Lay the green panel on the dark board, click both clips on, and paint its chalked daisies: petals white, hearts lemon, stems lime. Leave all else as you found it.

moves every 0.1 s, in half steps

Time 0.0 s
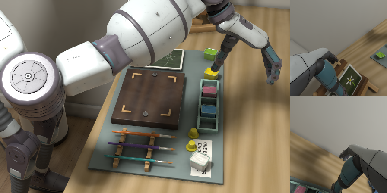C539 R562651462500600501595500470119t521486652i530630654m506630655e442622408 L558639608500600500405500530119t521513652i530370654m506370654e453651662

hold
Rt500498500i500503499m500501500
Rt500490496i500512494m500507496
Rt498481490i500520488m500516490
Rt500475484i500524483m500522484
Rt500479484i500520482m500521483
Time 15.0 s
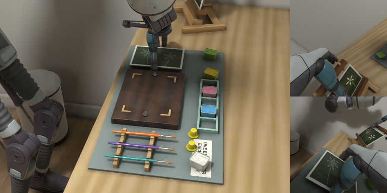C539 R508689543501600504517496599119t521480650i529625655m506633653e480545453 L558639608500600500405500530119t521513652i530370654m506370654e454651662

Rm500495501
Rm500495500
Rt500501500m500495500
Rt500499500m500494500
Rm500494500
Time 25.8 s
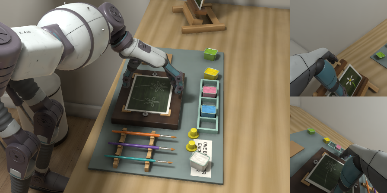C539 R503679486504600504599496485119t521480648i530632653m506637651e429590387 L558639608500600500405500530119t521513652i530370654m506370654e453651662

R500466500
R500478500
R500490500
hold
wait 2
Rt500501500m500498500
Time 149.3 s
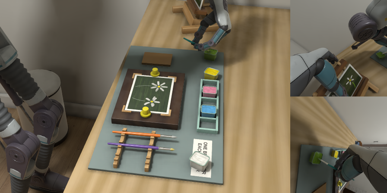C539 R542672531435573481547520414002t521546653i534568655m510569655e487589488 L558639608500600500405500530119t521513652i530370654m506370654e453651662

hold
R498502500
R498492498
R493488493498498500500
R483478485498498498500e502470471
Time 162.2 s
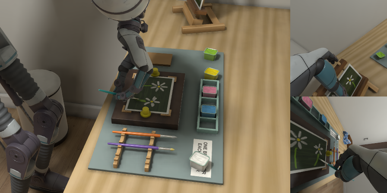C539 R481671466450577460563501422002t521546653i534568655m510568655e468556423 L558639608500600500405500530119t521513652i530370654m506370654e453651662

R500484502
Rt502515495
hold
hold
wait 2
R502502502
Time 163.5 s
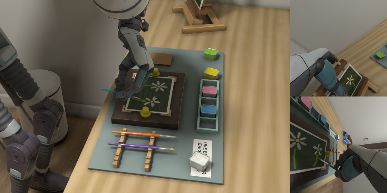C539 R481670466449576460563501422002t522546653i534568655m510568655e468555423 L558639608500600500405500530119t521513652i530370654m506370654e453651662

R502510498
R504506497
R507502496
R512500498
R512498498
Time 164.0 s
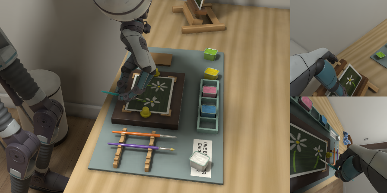C539 R483671465449576460563501422002t521546653i534568655m510568655e468556423 L558639608500600500405500530119t521513652i530370654m506370654e453651662

R508486500
R504474501
R500480500
R500492500
R500500500
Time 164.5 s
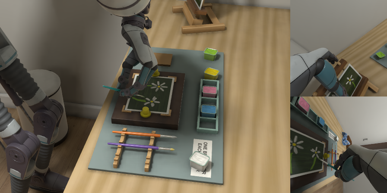C539 R484667465450577460563501422002t522546653i534568655m510568655e468554422 L558639608500600500405500530119t521513652i530370654m506370654e453651662

hold
hold
R499496496502502498500
R500490492501506494500
R502484481500512490500
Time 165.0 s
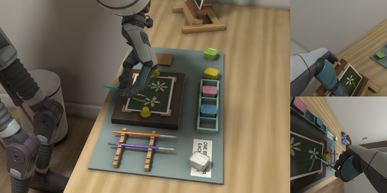C539 R484666464451578462560499420002t522546653i534568655m510568655e467553421 L558639608500600500405500530119t521513652i530370654m506370654e453651662

R502484471501516485500
R504488458500522480500
R506494448500524478500
R506500442499526476500
R506504442501526475500
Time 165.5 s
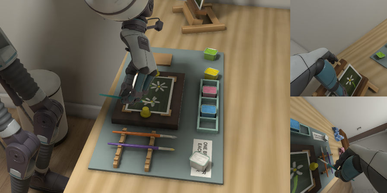C539 R486665452460587472541489409002t522546653i534568655m510568655e458551411 L558639608500600500405500530119t521513652i530370654m506370654e453651662

R506506442501526475500
R506508442499526476500e461502459
R506510442499526476500e465504466
R506512442499526476500
R506514442499526476500
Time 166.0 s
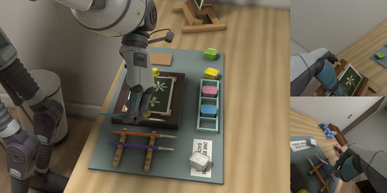C539 R489668436475595480514484402002t522546653i534568655m510568655e448553400 L558639608500600500405500530119t521513652i530370654m506370654e453651662

R504518442501526475500
R504522442501524475500
R505524444500524478500
R505530454498520480500
R505534464501516484500
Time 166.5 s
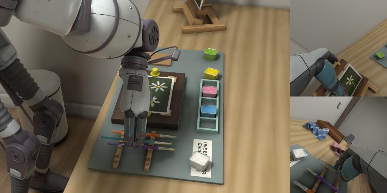C539 R491675423490598485490484402002t522546653i534568655m510568655e438558391 L558639608500600500405500530119t521513652i530370654m506370654e453651662

R503542477500512490500
R503542485499508494500
R501542496499502496500
R502534498
R498526500
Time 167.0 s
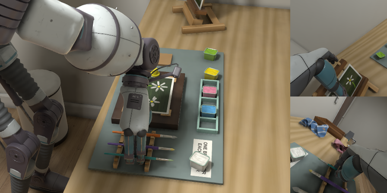C539 R491685420494599485484484402002t522546653i534568655m510568655e438565391 L558639608500600500405500530119t521513652i530370654m506370654e453651662

R498518500e497518496
R500510500e493522493
R500506500e490522492
R500502500e493512495
hold
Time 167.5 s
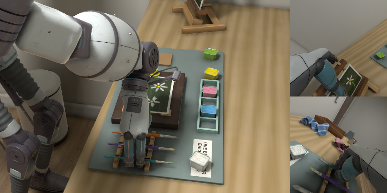C539 R491687420494599485484484402002t522546653i534568655m510568655e437570390 L558639608500600500405500530119t521513652i530370654m506370654e453651662

hold
R500502500
Rt502511497i499494498m499494497
Rt501504499i500498499m500498499
Rt500499500i500501500m500501500
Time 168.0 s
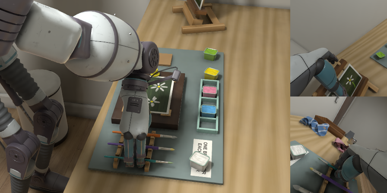C539 R491687420494599485484484402003t522545653i535569655m510569655e437570390 L558639608500600500405500530119t521513652i530370654m506370654e453651662

hold
Rt500499500i499501500m500501500
Ri500501500m500501500
Rt500497500i500503500m500503500
Rt500494500i500506500m500506500
Rt500495500
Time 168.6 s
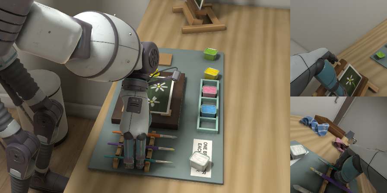C539 R491687420494599485484484402013t521540653i534574655m510574655e437570390 L558639608500600500405500530119t521513652i530370654m506370654e453651662

Rt500498500
Rt500501500
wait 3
R500498500
R500490500
R500478500
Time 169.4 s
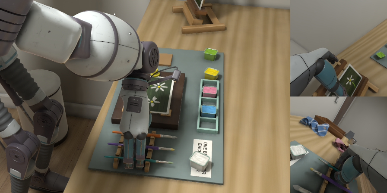C539 R491686420494599485484484402015t521540653i534576655m510576655e436570389 L558639608500600500405500530119t521513652i530370654m506370654e453651662

R500462500
R498454500
R498458500
R500472500
R502484500
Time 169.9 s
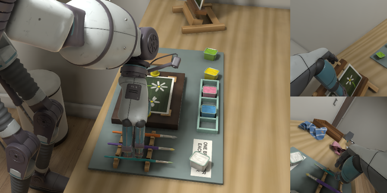C539 R491677420494599485484484402015t521540653i534576655m510576655e433564388 L558639608500600500405500530119t521513652i530370654m506370654e453651662

hold
hold
hold
R496494503t500497500i500502500m499502500
R493486507t500494500i500506500m499506500
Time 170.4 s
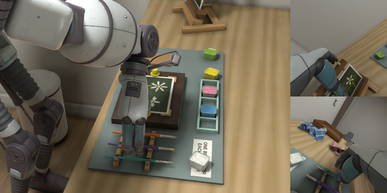C539 R491675420494599485485484402018t521539653i534577655m509577655e433564387 L558639608500600500405500530119t521513652i530370654m506370654e453651662

R488472513t500491500i500509500m500509500
R480460520t500489500i500511500m500511500
R472450530t500488500i500511500m500511500
R463444538t500488500i500511500m500511500e491470498
R456442546t500488500i500511500m500511500e494468499
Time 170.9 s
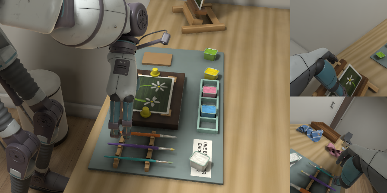C539 R484663428495599485485484402051t521523653i534594655m509594655e430559386 L558639608500600500405500530119t521513652i530370654m506370654e453651662

R455442548t500489500i500510500m500510500
R458450545
R465458538
R477472525
R487482515
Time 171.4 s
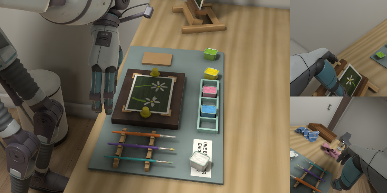C539 R474651437495599485485484402067t521514653i534602655m509602655e429553386 L558639608500600500405500530119t521513652i530370654m506370654e453651662

R493494507
R498498502
hold
hold
hold
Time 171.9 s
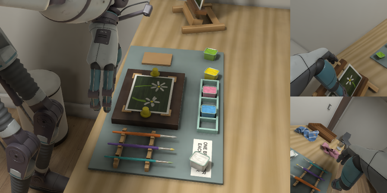C539 R474651438494599485485484402068t521514653i534602655m509602655e430553387 L558639608500600500405500530119t521513652i530370654m506370654e453651662

hold
hold
hold
hold
hold
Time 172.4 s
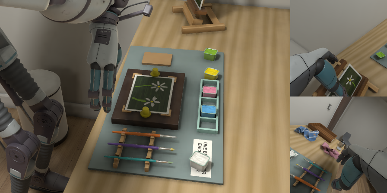C539 R474651438494599485485484402068t521514653i534602655m509602655e430553387 L558639608500600500405500530119t521513652i530370654m506370654e453651662

done
